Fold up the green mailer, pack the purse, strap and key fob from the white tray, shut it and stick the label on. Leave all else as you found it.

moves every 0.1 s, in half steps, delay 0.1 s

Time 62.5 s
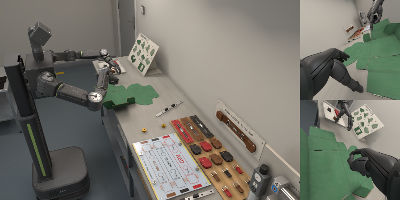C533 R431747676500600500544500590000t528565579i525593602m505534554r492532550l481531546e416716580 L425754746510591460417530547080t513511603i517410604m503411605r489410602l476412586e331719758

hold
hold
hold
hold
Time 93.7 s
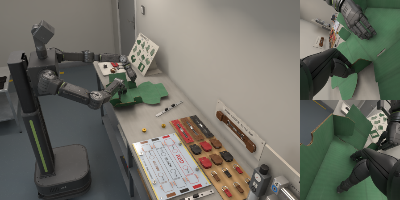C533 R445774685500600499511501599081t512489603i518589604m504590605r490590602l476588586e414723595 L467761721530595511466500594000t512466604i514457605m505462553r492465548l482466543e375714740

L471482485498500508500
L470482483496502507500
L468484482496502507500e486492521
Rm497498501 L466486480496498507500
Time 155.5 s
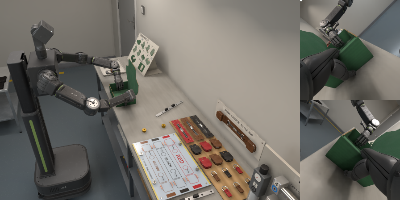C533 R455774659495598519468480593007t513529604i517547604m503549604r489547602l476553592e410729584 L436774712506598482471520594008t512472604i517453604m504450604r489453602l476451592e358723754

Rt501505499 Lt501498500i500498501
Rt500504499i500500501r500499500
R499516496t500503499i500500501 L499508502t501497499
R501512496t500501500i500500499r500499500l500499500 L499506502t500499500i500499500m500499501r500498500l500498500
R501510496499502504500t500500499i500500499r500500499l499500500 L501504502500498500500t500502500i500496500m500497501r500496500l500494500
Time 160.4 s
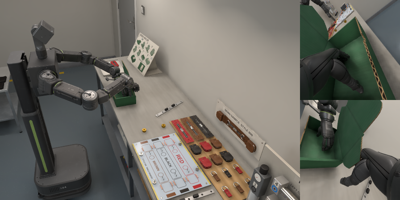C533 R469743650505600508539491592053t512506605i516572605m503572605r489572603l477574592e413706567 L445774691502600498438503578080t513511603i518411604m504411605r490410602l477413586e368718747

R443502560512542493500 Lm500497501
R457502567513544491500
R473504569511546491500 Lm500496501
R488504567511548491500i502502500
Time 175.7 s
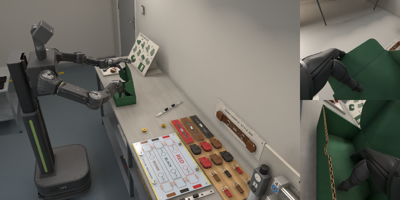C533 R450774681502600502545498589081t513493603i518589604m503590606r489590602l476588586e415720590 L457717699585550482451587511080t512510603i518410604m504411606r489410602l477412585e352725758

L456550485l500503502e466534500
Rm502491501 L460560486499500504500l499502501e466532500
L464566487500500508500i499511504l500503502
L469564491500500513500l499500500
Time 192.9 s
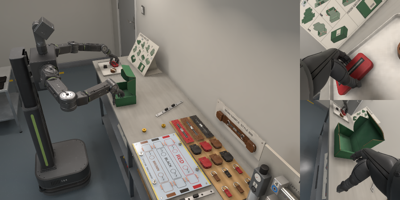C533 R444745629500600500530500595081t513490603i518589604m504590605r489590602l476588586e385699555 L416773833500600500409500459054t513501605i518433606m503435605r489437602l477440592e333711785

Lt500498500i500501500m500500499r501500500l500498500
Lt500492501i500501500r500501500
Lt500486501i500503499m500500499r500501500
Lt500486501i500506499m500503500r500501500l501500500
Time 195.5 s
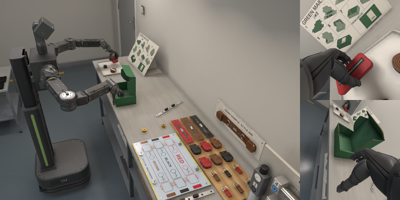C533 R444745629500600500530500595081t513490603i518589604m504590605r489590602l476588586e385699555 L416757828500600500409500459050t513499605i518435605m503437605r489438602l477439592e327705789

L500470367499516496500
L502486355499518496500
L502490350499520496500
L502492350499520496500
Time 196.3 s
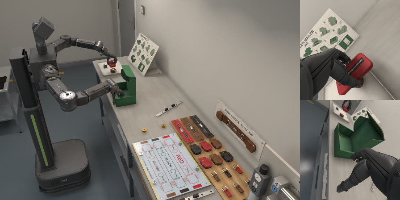C533 R444745629500600500530500595081t513490603i518589604m504590605r489590602l476588586e385699555 L417750784505600501403505477050t513499605i517435605m503437605r489438602l477439592e318700791

L502492350499520496500
L502492350499520496500
L501492352499520496500
L503492353499520496500
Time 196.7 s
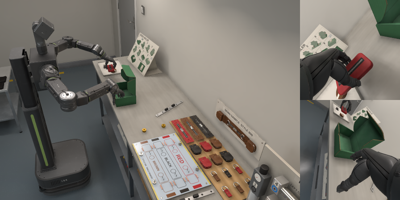C533 R444745628500600500530500595081t513490603i518589604m504590605r489590602l476588586e385699555 L418749759507600501401507488050t513499605i517435605m503437605r489438602l477439592e322702790

L509492353499518496500e573512475
L520496354499516496500e587512465
L529496358500514494500
L535498358498512493500
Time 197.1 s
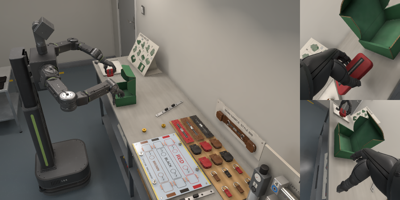C533 R444745628500600500530500595081t513490603i518589604m504590605r489590602l476588586e385699555 L420748736510600500400510498050t513499605i517435605m503437605r489438602l477439592e333704786

L539500359498512493500
L541500360498510493500e600520427
L543500365498508493500e596516419
L548502370e593514410
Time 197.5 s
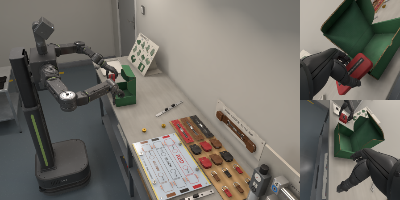C533 R444746628500600500530500595081t513490603i518589604m504590605r489590602l476588586e385699555 L427748713513599499401513504050t513499605i517435605m503437605r489438602l477439592e350708777

L568512392500494500500t498489500m500502500e591514398
L585528420500480506500e586514388
L581556452500470513500
L560582479498464518500
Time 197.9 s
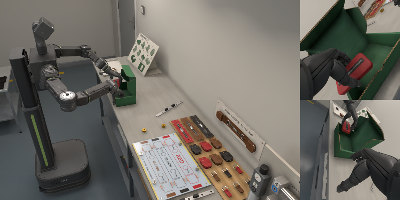C533 R444746628500600500530500595081t513490603i518589604m504590605r489590602l476588586e385699555 L439751695512599500401512499050t512499605i517435605m503436605r489438602l477439592e365710761

L537596496498466518500
L523596506497470516500
L512584508499480510500t501489501i500505500r501502500
L504566506t500492501i500504500r501501500
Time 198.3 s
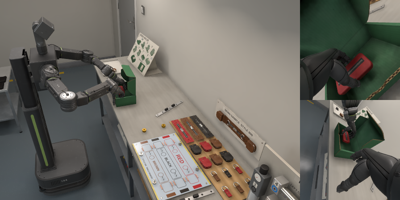C533 R444745628500600500530500595081t513490603i518589604m504590605r489590602l476588586e385699555 L445766694501600500402501481050t511499605i517435605m503436605r489438602l477439592e371716748

L499540504t500497500i500501500m500501500r500501500
Lt500501500i500500499m500499500r499500500l500499500
L497506503t500501500i500499500r499499500l500498500
Lt500501500i500498500m500498500r500498500l500497500
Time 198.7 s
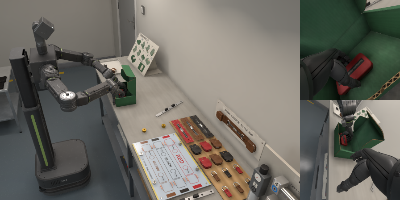C533 R444746628500600500530500595081t513490603i518589604m504590605r489590602l476588586e385699555 L446773694500600500402500479053t512501604i517434605m503436605r489438602l477439592e371720745

Lt499502500i500497500m500497500r500497500l500497500
Lt500505500i500493500m500493500r500493500l500493500
Lt500506500i500488500m500486500r500486500l500488500
Lt501503500r500486500l500485498
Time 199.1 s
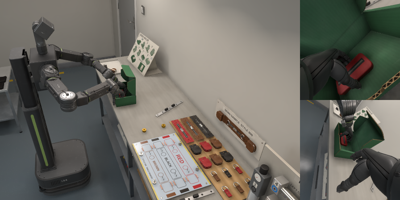C533 R444746628500600500530500595081t513490603i518589604m504590605r489590602l476588586e385699555 L446773694500600500402500479062t511505605i517429605m503431605r489432602l476433592e371720745

Lt501499500
Lt501496500l501495498
Lt501495500
Lm501500500
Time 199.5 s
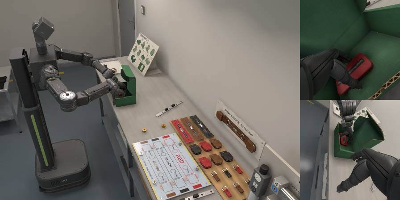C533 R444746628500600500530500595081t513490603i518589604m504590605r489590602l476588586e385699555 L446773694500600500402500479070t513504605i517421605m503420605r489420602l477420590e371720745

Lt500498500
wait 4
L497498503
hold
hold
hold
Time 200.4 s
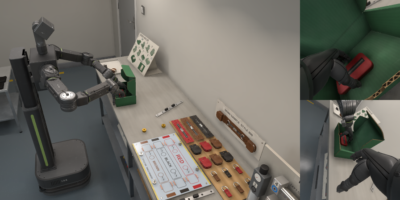C533 R444746628500600500530500595081t513490603i518589604m504590605r489590602l476588586e385699555 L446773694500600500402500479068t513501605i517421605m504420605r489420602l477420590e371720745

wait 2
L492458499501502498500e507470511
L486420497499508496500e510438527
L474400495501520490500e501430545
L463404496501530485500t500502500i500497500m500498500r501497500l499498499e489440555
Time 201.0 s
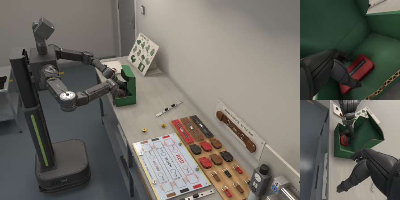C533 R444746628500600500530500595081t513490603i518589604m504590605r489590602l476588586e385699555 L445768694501600500402501480068t513501605i517421605m504420605r489420602l477420590e371716747

L451420506502534484500
L441432524501534485500t500502500m500497500l500497499
L429446551501528490500t500504500i500496500m500496500r500496500l500495498
L422458578500522494500t500503500i500498500m500497500r500497500
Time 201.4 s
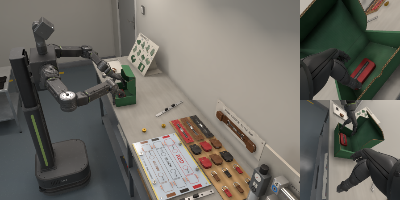C533 R444746628500600500530500595081t513490603i518589604m504590605r489590602l476588586e385699555 L439754695509600500401509496072t513503604i517418605m504418605r490418602l477420590e368708757

L429472606501512498500t500503500i500498500m500497500r500497500e412478600
L440482623499502502500i500499500l500498499e405476594
L448490635501494504500
L453496638501490504500r500499500
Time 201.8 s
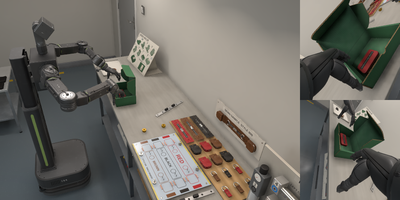C533 R444745628500600500530500595081t513490603i518589604m504590605r489590602l476588586e385699555 L428749709512599499401512505079t513507604i517415605m504415605r490414602l477416588e355705773

L455496641501488504500
L457498640501488504500
L465500640500490506500e408480544
L474504641500490506500e415480536
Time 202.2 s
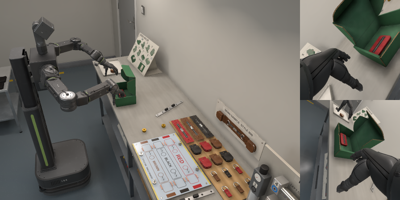C533 R444746628500600500530500595081t513490603i518589604m504590605r489590602l476588586e385699555 L421748732510599500401510499080t513507604i517414605m504414605r490413602l477415587e338702785

L483504645500490506500e427480527
L489506647500490506500
L493506646500490506500
L493508646500490506500
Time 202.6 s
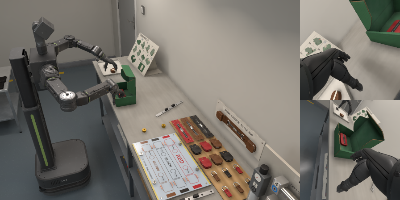C533 R444745628500600500530500595081t513490603i518589604m504590605r489590602l476588586e385699555 L418749755506600500400506494080t513507604i517414605m504414605r490413602l477415587e325699790

L494506644500490506500
L492508643501492504500
L491506645501492504500
L492506637501492504500
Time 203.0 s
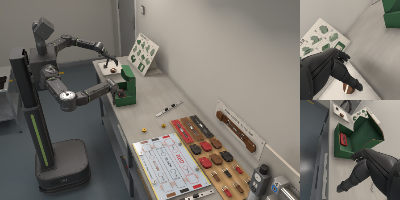C533 R444745628500600500530500595081t513490603i518589604m504590605r489590602l476588586e385699555 L417750779502600500401502489080t513507604i517414605m504414605r490413602l477415587e319699791

L495504600e504496499
L496502554501496503500
hold
hold
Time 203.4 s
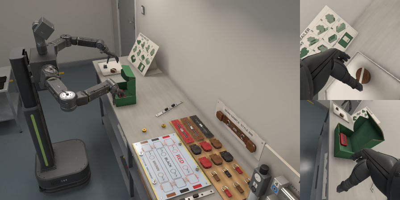C533 R444745629500600500530500595081t513490603i518589604m504590605r489590602l476588586e385699555 L416751797500600499401500486080t513507604i517414605m504414605r490413602l477415587e318698791

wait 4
L499498497
hold
hold
hold
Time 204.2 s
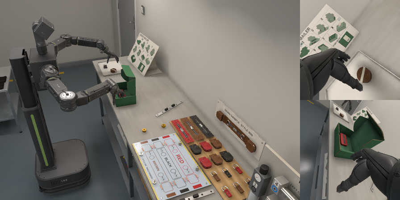C533 R444745629500600500530500595081t513490603i518589604m504590605r489590602l476588586e385699555 L416751797500600500401500485080t513507604i517414605m504414605r490413602l477415587e319698791

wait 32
L500538500
L500576500
L500600500
L500596500
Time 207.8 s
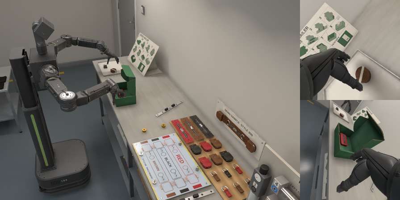C533 R444745628500600500530500595081t513490603i518589604m504590605r489590602l476588586e385699555 L416756798500600500401500485080t513507604i517414605m504414605r490413602l477415587e319700791

L498580499
L498560499
L496536499
hold
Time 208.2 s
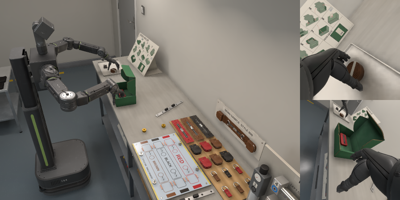C533 R444745629500600500530500595081t513490603i518589604m504590605r489590602l476588586e385699555 L417770798500600500401500485080t513507604i517414605m504414605r490413602l477415587e322705790

hold
Lt500497500i500503500m500503500r500502500l500502501
Lt500495500i500505500m500505500r500505500l500504502
Lt500495500i500505500
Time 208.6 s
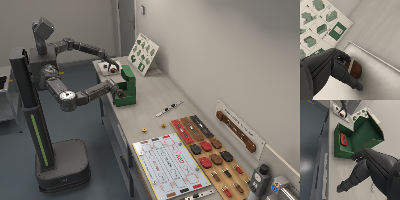C533 R444745628500600500530500595081t513490603i518589604m504590605r489590602l476588586e385699555 L416773798500600500401500485079t513506604i517415605m504415605r490414602l477415587e322706790

Lt500495500i500504500m500505500r500505500
Lt500495500i500505500m500505500r500505500l500502501
Lt500495500i500505500m500505500r500505500l500502501
Lt500495500i500504500m500505500r500505500l500503501
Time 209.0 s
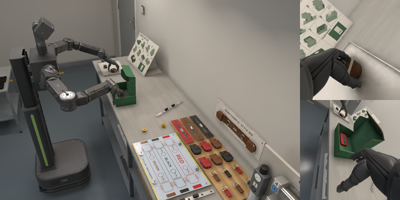C533 R444745629500600500530500595081t513490603i518589604m504590605r489590602l476588586e385699555 L416773798500600500401500485066t513500605i517421605m504421605r490420602l477419589e322706790

Lt500495500i500505500m500505500r500505500l500504502
Lt500495500i500505500m500505500r500505500
Lt500495500i500505500m500505500r500505500l500506501
Lt500496500i500505500m500505500r500505500l500507501
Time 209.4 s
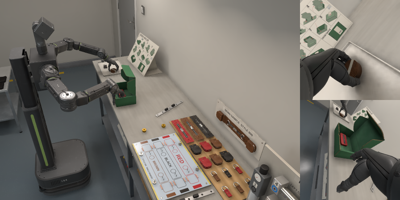C533 R444745629500600500530500595081t513490603i518589604m504590605r489590602l476588586e385699555 L416773798500600500401500485054t513494605i517428605m504427605r490426602l477423591e322706790

Lt500499500i500501500m499500500r500506500l500507500
Lt500494500i500502500m500501500l500504500
Lt500488500i500504500
Lt500486499i500505500m500503499
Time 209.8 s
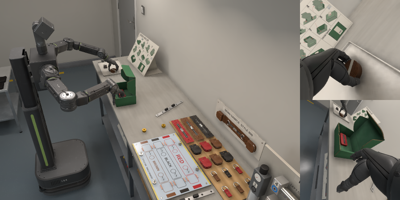C533 R444745629500600500530500595081t513490603i518589604m504590605r489590602l476588586e385699555 L416773798500600500401500485053t513494604i517429605m503429605r490433602l477431592e322706790

Li500507500m500504499l500501500
Lm500505499r500501500
Li500508499l500501500
hold
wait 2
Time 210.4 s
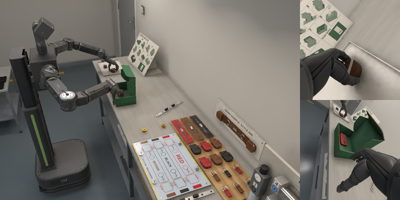C533 R444745629500600500530500595081t513490603i518589604m504590605r489590602l476588586e385699555 L416773798500600500401500485050t513492605i518429605m503429605r490434602l477432592e322706790

hold
L499466496
L500434489
L499402478e487462508
L499392466e485460507
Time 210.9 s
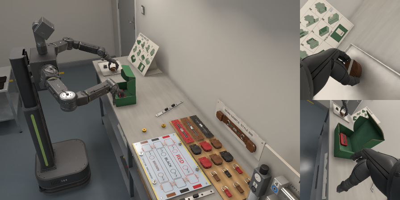C533 R444745629500600500530500595081t513490603i518589604m504590605r489590602l476588586e385699555 L417767797500600500401500485050t513492605i518429605m503429605r490434602l477432592e321705790

L500406447501502498500e492464506
L502428429501504498500
L502454405499506496500
L504472387499508496500
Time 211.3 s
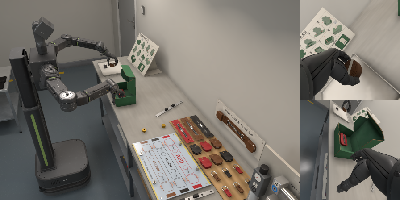C533 R444745628500600500530500595081t513490603i518589604m504590605r489590602l476588586e385699555 L417752788501600500401501486050t513492604i518429605m503429605r490434602l477432592e319699791

L503484372500508494500
L502488363500510494500
L501490358500510494500
L501488358498510493500e547506487
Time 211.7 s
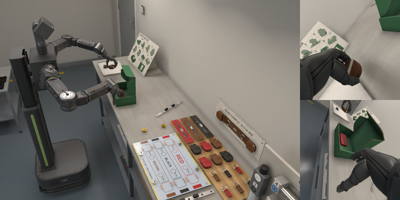C533 R444745628500600500530500595081t513490603i518589604m504590605r489590602l476588586e385699555 L418750767504600501401504491050t513492604i518429605m503429605r490434602l477432592e321699791

L504488357498510493500e554504485
L506488358498510493500
L514492359500510494500
L524496360500510494500
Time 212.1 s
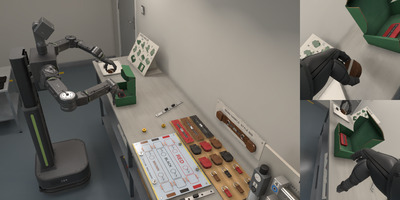C533 R444745628500600500530500595081t513490603i518589604m504590605r489590602l476588586e385699555 L419748744508600500400508496050t513492604i518429605m503429605r490434602l477432592e329700789

L533498363500510494500
L538500363498510493500e602516438
L540498363498510493500e600514431
L538498363498508493500e596514426
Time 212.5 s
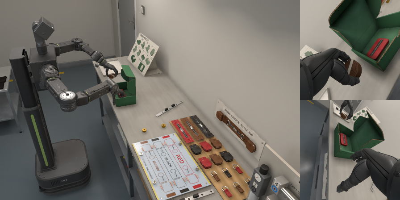C533 R444745628500600500530500595081t513490603i518589604m504590605r489590602l476588586e385699555 L425748722511599500401511502050t513492604i518429605m503429605r490434602l477432592e344703781

L537498365500508494500e592514418
L539500365500508494500e589514409
L546504368499508496500e583514402
L555508375499508497500e577514396
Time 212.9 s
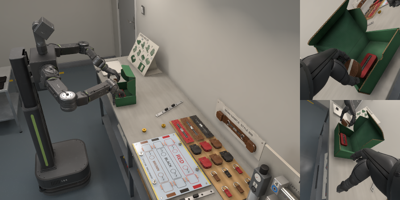C533 R444746628500600500530500595081t513490603i518589604m504590605r489590602l476588586e385699555 L432748699514599499401514506050t513492604i518429605m503429605r490434602l477432592e360705768

L565512383499508502500e571508389
L569516393501506504500e564504385
L567518405500506506500
L560524419500504506500
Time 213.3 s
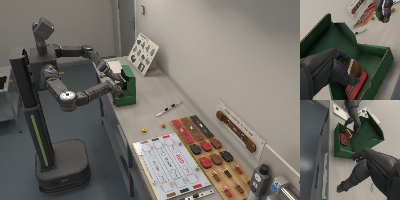C533 R444746628500600500530500595081t513490603i518589604m504590605r489590602l476588586e385699555 L442750680512599499401512510050t513492604i518429605m503429605r490434602l477432592e372706750

L548546447500502511500
L534572476502502513500
L524590498501500515500t501488499i499507500m501505500
L517592506500500513500
